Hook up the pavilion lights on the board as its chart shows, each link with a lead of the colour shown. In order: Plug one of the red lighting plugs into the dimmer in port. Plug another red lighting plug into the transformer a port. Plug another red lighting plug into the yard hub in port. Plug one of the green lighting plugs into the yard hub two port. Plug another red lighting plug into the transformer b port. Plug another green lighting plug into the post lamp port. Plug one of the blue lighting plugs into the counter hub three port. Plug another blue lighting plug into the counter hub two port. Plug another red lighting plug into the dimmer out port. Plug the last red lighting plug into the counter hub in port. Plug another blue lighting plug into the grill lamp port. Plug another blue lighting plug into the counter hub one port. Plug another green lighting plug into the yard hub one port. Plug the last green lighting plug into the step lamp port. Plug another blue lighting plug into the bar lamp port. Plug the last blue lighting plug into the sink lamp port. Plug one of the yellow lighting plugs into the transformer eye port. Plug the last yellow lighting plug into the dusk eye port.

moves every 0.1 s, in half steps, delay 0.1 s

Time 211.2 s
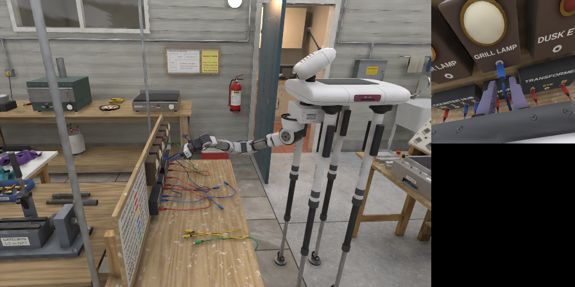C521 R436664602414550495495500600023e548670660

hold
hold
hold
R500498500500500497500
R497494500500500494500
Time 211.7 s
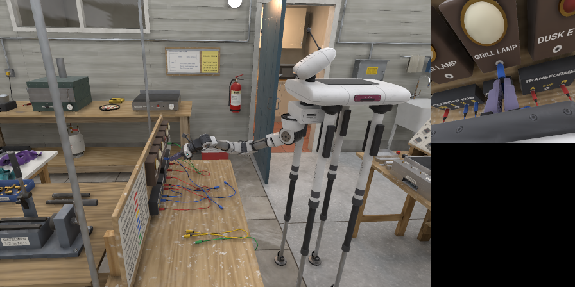C521 R436664602414550495495500600007e548669660

R497490500500500494500
R494488500500500494500
R494492500501500496500
hold
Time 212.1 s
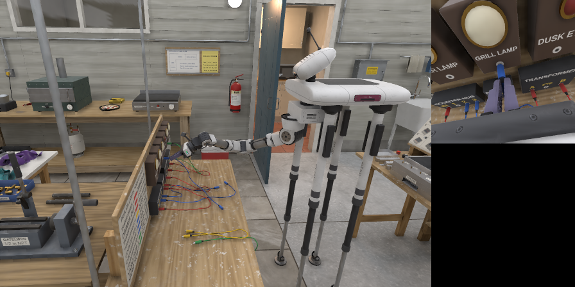C521 R436662602416554495495500600007e546666660

hold
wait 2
R489502500
R483502500
R479504501
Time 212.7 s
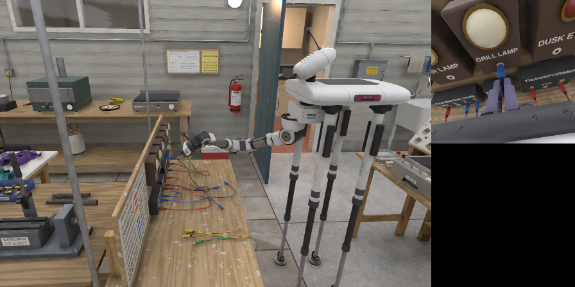C521 R435662602417555496495500600006e545666659

R475506500
R472508500
R473506501
hold
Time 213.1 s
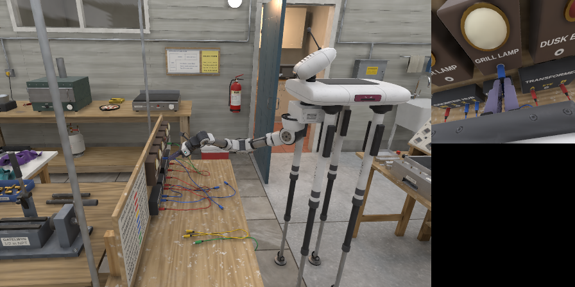C521 R434663602417556496495500600007e545665659

R476504501
hold
hold
R490504501
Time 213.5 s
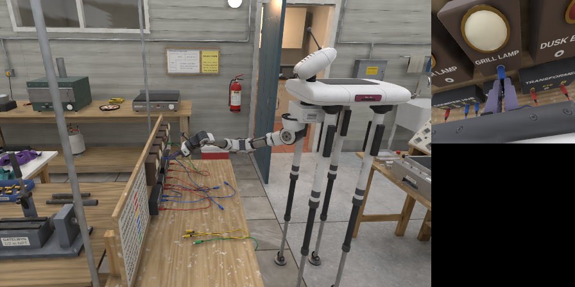C521 R434662602417556496495500600007e544665659

R501502501
R504502501
R503500500
hold
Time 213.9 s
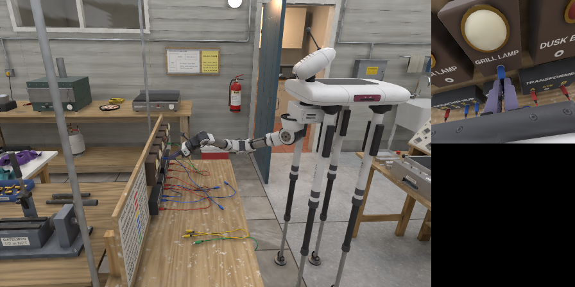C521 R434663602416554496495500600007e545666659

hold
R500500500500500500526
hold
R499500499
R503498500
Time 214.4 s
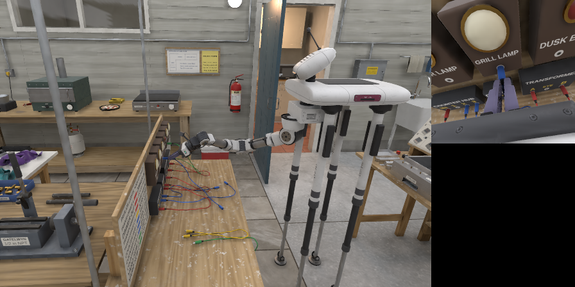C521 R434663602416554496495500600014e545666659

R520478500
R544462498
R575466490
R600484484
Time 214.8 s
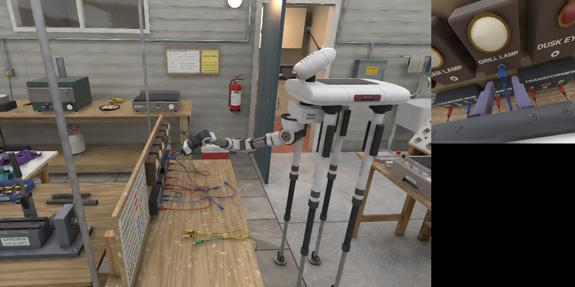C521 R440658602416554496495500600033e547666661

R613496477500496497500
R613506474501488496500
R596522469501468496500
R576538466501450493500
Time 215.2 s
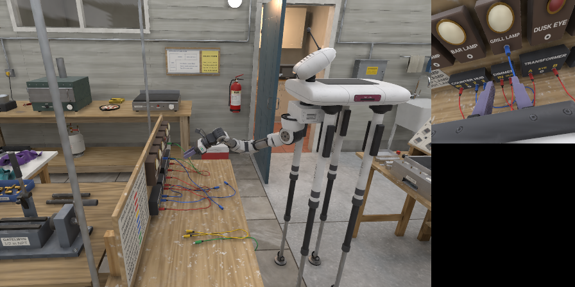C521 R462657597417555491489500599033e557673666

R558548467503440492500
R548550466503436492500
R542550466503436492500
R538548467504436493500
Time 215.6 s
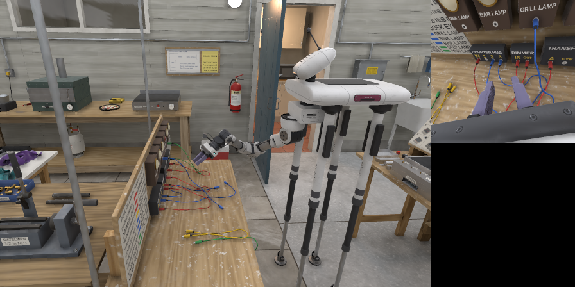C521 R474667590431560459449500586033e568676672

R535550467506436494500
R534550469506436494500
R534550472506436494500
R535548473507436496500
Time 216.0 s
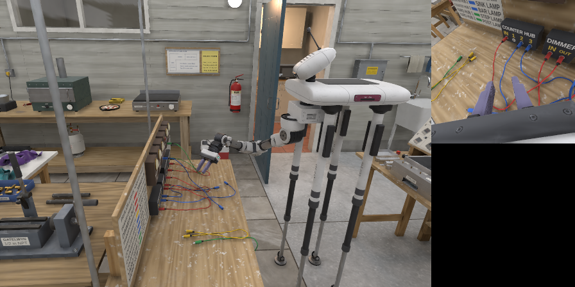C521 R481677583458565436416500555033e569674674

R535550473508436497500
R537550474510438499500
R535550476510438499500e460492477
R535548476508436500500
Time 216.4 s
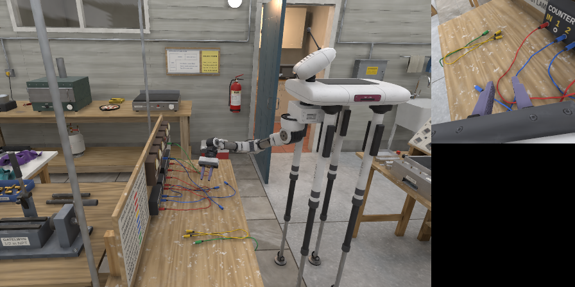C521 R489687578491569428401500512033e562672671

R537548477508436500500
R535550479508438503500
R534550480510438504500
R531548483510440504500
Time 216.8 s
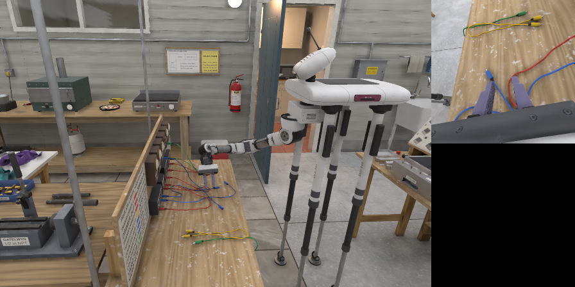C521 R497697574522573436405500467033e552669665

R527540487507448504500
R521530490504462501500
R511516494501478501500
R504506499501492501500
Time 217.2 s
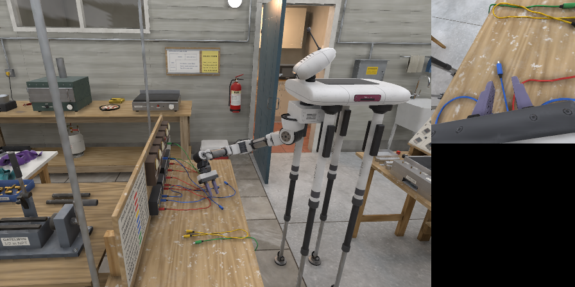C521 R502704571541576449422500438033e546667659

hold
hold
R513512487500504500500
R524526473500508500500
